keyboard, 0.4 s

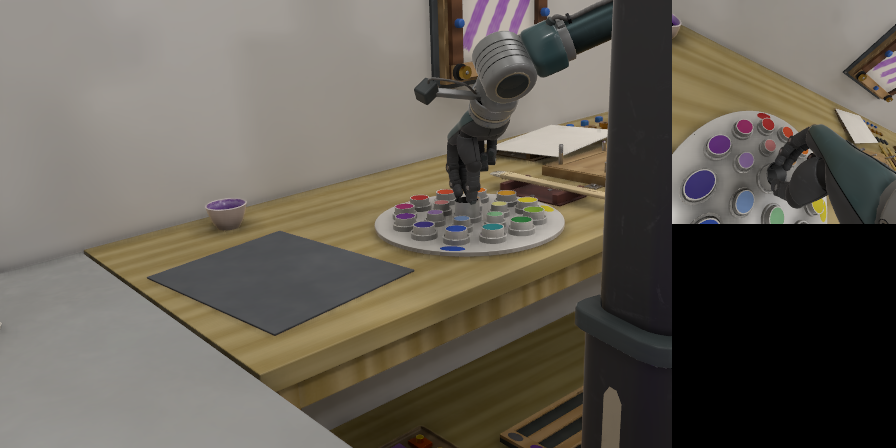R 174 320 1096, -2 100 0, -17 0 98, 16, tips 14 27 125, 23 59 124, 6 59 123, -10 40 66, -21 39 60. Base. Camera 372, -2 31 95, 100 7 0

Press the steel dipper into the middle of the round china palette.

> a4 r27 i1 z9 thumb 1 -4 0 index 0 11 0 middle -1 11 0
